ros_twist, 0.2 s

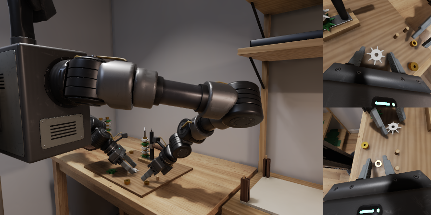R 394 -176 48, -6 71 -71, 100 9 0, 32. L 455 -49 34, 40 -58 -71, -82 -57 0, 67. Base. Camera -258 -667 418, 84 53 -11, 53 -84 -2

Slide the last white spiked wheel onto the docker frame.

right_twist: {linear: {x: 0.000, y: 0.000, z: 0.000}, angular: {x: 0.00, y: 0.00, z: 0.00}}
right_gripper: {position: 0.032}
left_twist: {linear: {x: -0.002, y: 0.001, z: -0.014}, angular: {x: 0.00, y: 0.00, z: 0.00}}
left_gripper: {position: 0.067}
cmd_vel: {linear: {x: 0.000, y: 0.000}, angular: {z: 0.00}}
